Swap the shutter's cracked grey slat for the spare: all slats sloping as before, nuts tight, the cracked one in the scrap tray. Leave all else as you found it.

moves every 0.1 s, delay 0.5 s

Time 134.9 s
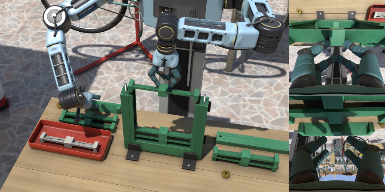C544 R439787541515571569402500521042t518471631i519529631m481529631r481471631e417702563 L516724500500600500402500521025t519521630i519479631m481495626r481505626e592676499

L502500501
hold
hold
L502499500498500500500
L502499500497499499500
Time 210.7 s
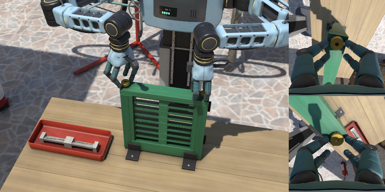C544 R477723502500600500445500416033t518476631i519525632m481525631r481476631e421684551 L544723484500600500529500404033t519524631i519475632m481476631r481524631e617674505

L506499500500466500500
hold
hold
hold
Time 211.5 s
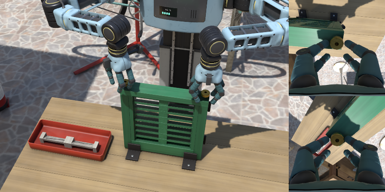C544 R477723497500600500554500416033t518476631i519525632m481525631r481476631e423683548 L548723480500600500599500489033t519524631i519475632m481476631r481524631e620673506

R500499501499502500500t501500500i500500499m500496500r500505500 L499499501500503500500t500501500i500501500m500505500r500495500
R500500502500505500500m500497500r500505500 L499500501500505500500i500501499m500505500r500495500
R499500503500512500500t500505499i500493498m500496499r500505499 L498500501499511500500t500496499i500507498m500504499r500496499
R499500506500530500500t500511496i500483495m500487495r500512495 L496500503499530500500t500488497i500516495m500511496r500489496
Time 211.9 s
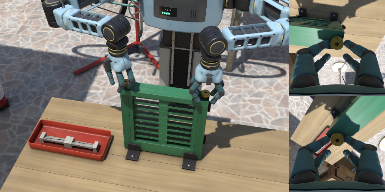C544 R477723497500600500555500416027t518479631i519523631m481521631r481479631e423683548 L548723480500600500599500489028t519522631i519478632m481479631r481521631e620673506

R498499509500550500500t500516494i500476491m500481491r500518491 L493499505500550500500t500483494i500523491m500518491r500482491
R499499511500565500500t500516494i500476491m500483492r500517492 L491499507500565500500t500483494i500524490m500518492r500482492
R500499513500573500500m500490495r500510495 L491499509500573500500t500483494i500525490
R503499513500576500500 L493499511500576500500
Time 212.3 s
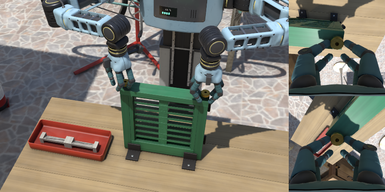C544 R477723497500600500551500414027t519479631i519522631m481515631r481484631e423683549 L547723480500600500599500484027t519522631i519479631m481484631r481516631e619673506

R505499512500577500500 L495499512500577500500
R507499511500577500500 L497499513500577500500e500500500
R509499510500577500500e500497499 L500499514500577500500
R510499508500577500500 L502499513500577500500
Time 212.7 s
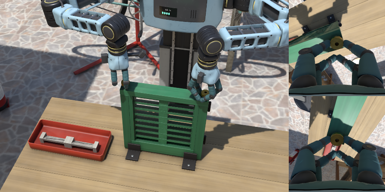C544 R477723500500600500494500400024t519481631i519520631m481505627r481493627e421684550 L545723481500600500573500432023t519519631i519480631m481494627r481506627e618674505

R511499506500577500500 L505499513500576500500
R512500503500577500500 L507499511500576500500
R512499500500577500500 L509499510500577500500
R512499498500578500500 L511499508499577500500e510503504
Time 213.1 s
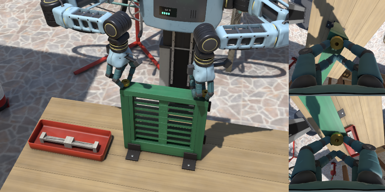C544 R478723503500600500423500437023t518481631i519520631m481505627r481493627e421684551 L543723485500600500499500400023t519519631i519480631m481494627r481506627e617674505

R511499496500578500500 L512500506500577500500e512501505
R509500494500578500500 L513500503500577500500
R507500492499577500500 L513499500500577500500
R505500491499577500500 L512499498499577500500
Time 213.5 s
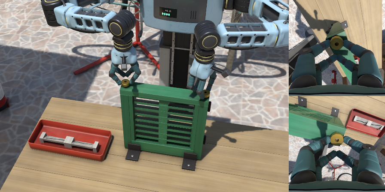C544 R482723504500600500401500514023t518480631i519520631m481505627r481493627e422683549 L545723488500600500426500433023t519519631i519480631m481494627r481506627e619676505

R503499490500577500500 L511499495499577500500
R500499489500577500500 L510499493500577500500
R498499489500577500500 L508499491500577500500
R495500490500577500500 L506499490500577500500
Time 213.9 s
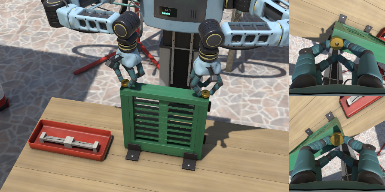C544 R485723502500600500443500582023t518480631i519520631m481505627r481493627e425682546 L549723490500600501400500509023t519519631i519480631m481494627r481506627e622677507

R493500491500578500500 L504499489500577500500e500500500
R491499493500577500500 L501499488500577500500
R490499495500577500500 L498499488500576501500
R489499497500577500500 L496499489499577501500
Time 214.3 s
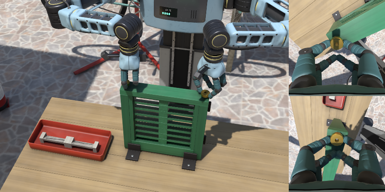C544 R486723498500600500522500598023t518480631i519520631m481505627r481493627e426682544 L552723488500600500439500580023t519519631i519480631m481494627r481506627e625678508

R489499499500574500500 L494499491499573501500
R491499501500554500500 L494499494499554500500
R495499502500532500500 L496499497
L498499499500514500500
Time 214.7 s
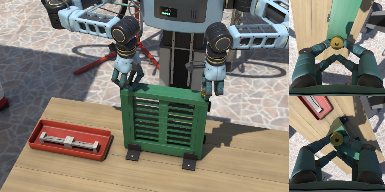C544 R483723495500600500591500541023t518480631i519520631m481505627r481493627e426682544 L553723484500600501527499596023t519520631i519480631m481494627r481506627e624679508

hold
hold
hold
hold
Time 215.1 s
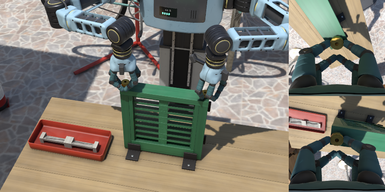C544 R481723495500600500599500488023t518480631i519520631m481505627r481493627e425682546 L552723481500600500573500569023t519520631i519480631m481494627r481506627e623680507

Rt500512496i501483494m500493497r500507497 Lt499487496i500519493m500507497r500493497
R501499501500497501500t500504499i500494498m500498499r500502499 L500499502500496500500t500496499i500507498m500503499r500498499
R502499501500488501500t500499500i500501500m500501500r500499500e501497498 L501499503500487500500t500501500i500499500m500499500r500501500
R504499501500475500500t500497500i500503500m500503500r500497500 L503499504500474500500t500503500i500497500m500497500r500503500
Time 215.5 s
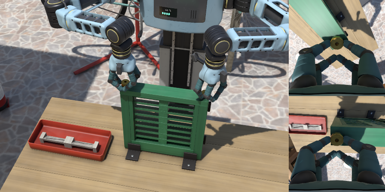C544 R480723495500600500599500483023t518480631i519520631m481505627r481493627e425682546 L551723481500600500576500565023t519520631i519480631m481494627r481506627e623680507

R507500502500456500500t500495500i500505500m500505500r500495500 L504500507500456500500t500504500i500495500m500495500r500505500
R510500504500439500500t500495500i500505500m500513502r500489502 L505500510500439500500t500505499i500495499m500488502r500512502e505497503
R511500506500428500500t500498500i500502500m500514503r500488503 L503500513500427500500i500498500m500487503r500513503e505496503
R511499507500422500500t500501500i500499500m500512503r500489503 L502499514500422500500t500499500m500489503r500511503
R509499510500420500500m500508502 L499499514500419500500t500498500i500501500m500493502r500507502
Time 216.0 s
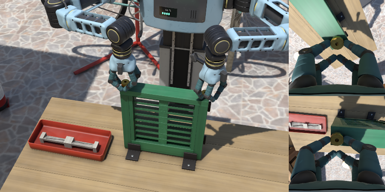C544 R481723494500600500600500499029t518478631i519523631m481507627r481491627e425682545 L552723482500600500565500576029t519523631i519478632m481492627r481508627e623680507

R507499511500419500500r500496501 L497499513500419500500m500495501r500504501
R505500513500419500500 L494500512500418500500
R502500514500419500500 L492500511500418500500r500502500
R499500514500419500500r500499500 L490500509500418500500e492496496
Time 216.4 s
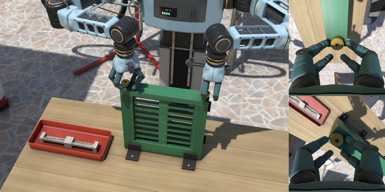C544 R484723496500600500581500559035t518475631i519526631m481520630r481480630e426682544 L553723485500600500506500600036t519526631i519475631m481480630r481520630e625679508

R497499513500418500500 L489499507500419500500e492493496
R494499512500418500500 L488499504500419500500
R492499511500418500500 L487499501500418500500
R490500509500419500500e491498510 L488500498500418500500
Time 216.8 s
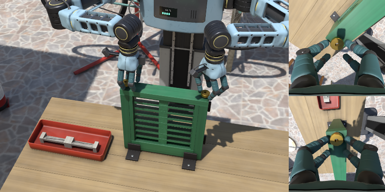C544 R486723499500600500507500600032t518476631i519525631m481524631r481477631e426683545 L551723488500600500427500568033t519525631i519475631m481476631r481523631e624678508

R489500507500419500500 L488499496500418500500
R488500504500419500500 L490499493500418500500
R488499501500418500500 L492499492500419500500
R488499498500418500500 L495500490500419500500
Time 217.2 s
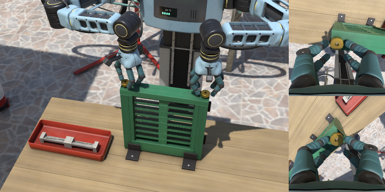C544 R484723502500600500428500569032t518476631i519525631m481524631r481476631e424683547 L548723489500600500401500488033t519525631i519475631m481476631r481524631e622676507

R488499496500418500500 L497500489500419500500e494495498
R490500493500419500500 L500500488499418500500e496494499
R492500491500419500500 L503499488499418500500e499494500
R495500490500419500500 L506499490499418500500e501495501
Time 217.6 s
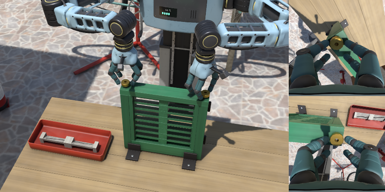C544 R481723504500600500401500489032t518476631i519525631m481524631r481476631e421683550 L544723487500600501446501416033t519525631i519475631m481476631r481524631e618676505

R497499489500418500500 L508499491500418500500
R500499489500418500500 L511500493500419500500
R502499489499422500500 L511499495500423500500
R503499492499443500500 L509500497500443500500
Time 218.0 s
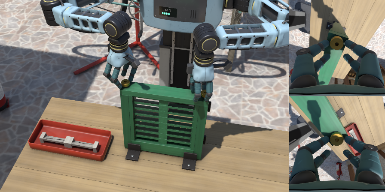C544 R477723501500600500454500411032t518476631i519525631m481524631r481476631e421684551 L544723483500600500540500408033t519525631i519475631m481476631r481524631e617674505

R502499496499466500500 L505499499500466500500
hold
hold
hold
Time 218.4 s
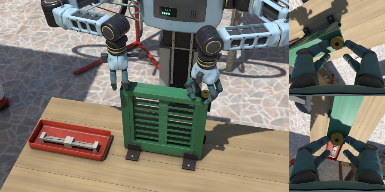C544 R477723498500600500537500407032t518476631i519525631m481524631r481476631e422684549 L547723480500600500595500470033t519525631i519475631m481476631r481524631e619673505

hold
R501500501500501501500t500505500i500494500m500495500r500505500 L501500502t500495500i500506500m500505500r500495500
Ri500490500m500491500r500510500 L501500502500501501500t500490500m500510500r500490500
Rt500505500i500495500m500496500r500504500 Lt500496500m500504500r500496500
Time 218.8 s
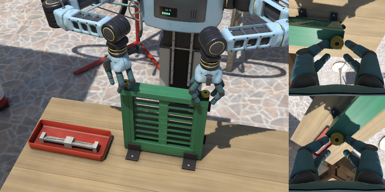C544 R477723497500600500555500417032t518476631i519525631m481524631r481476631e423684548 L548723480500600500599500490033t519525631i519475631m481476631r481524631e619673506

R500500502500502500500t501500500i500501500m500496501r500504501 L500500501500503500500t500502500i500501500m500505500r500496500
R499500503500505500500t500504499i500494498m500497499r500503499 L499500501500505500500t500496499i500506498m500503499r500497499
R499500503500512500500t500509497i500485495m500489496r500512496 L498500502500512500500t500490497i500515495m500512496r500488496
R499500506500531500500t500514495i500476491m500482492r500519492 L496499503499530500500t500484494i500522491m500518492r500482492
R498500509500550500500t500515494i500474489m500482491r500518491 L493499505499550500500t500490497i500514496m500508497r500491497
